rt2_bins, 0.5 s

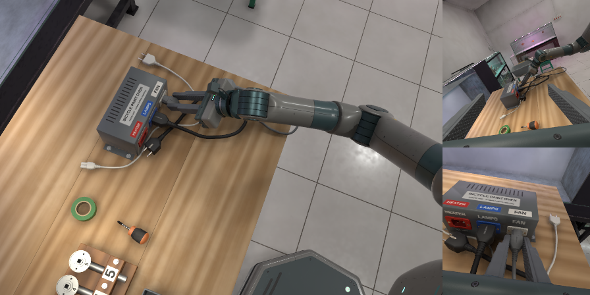R 769 -282 62, 80 11 -59, 14 -99 0, 26. L 552 243 306, 35 -92 -16, -91 -29 -31, 128. Camera 480 139 1073, 10 -34 -93, -87 -49 9

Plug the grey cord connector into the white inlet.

0 132 129 128 128 128 128 224 128 128 128 128 128 128 0
